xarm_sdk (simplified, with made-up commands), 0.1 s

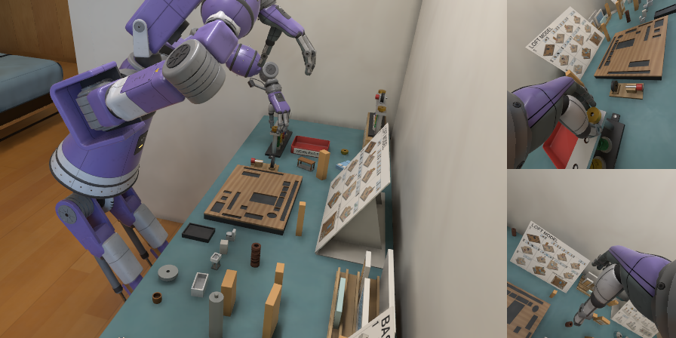R 462 -26 1304, 0 0 -100, 100 0 0, 96, tips 15 -12 123, 21 106 124, 4 106 125, -13 107 122. L 351 505 919, -1 0 -100, -74 68 1, 38, tips 15 -20 124, 23 -73 125, 7 -74 125, -10 -40 66. Base. Camera 642 -1011 1552, -21 86 -47, 96 27 6
right.set_servo_cartesian([462.0, -25.9, 1304.2, -179.9, -0.1, 90.0])
right.set_gripper_position(850)
right.move_thumb(14.9, -12.0, 123.1)
right.move_index(21.1, 105.6, 124.2)
right.move_middle(3.9, 106.3, 125.3)
right.move_ring(-12.5, 106.7, 121.6)
left.set_servo_cartesian([351.1, 505.0, 919.2, 179.3, -0.3, -132.6])
left.set_gripper_position(339)
left.move_thumb(15.1, -20.2, 124.4)
left.move_index(23.5, -73.3, 125.5)
left.move_middle(6.6, -73.7, 125.1)
left.move_ring(-10.1, -40.4, 65.8)
base.move(0.0, 0.0, 0.0)

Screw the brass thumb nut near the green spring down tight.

right.set_servo_cartesian([461.9, -25.9, 1304.0, -180.0, -0.1, 90.0])
left.set_servo_cartesian([351.2, 505.0, 920.2, 179.6, 0.0, -109.6])
left.move_thumb(15.0, -20.4, 124.4)
left.move_index(23.7, -73.7, 125.5)
left.move_middle(6.6, -73.8, 125.1)
left.move_ring(-10.1, -40.6, 66.2)
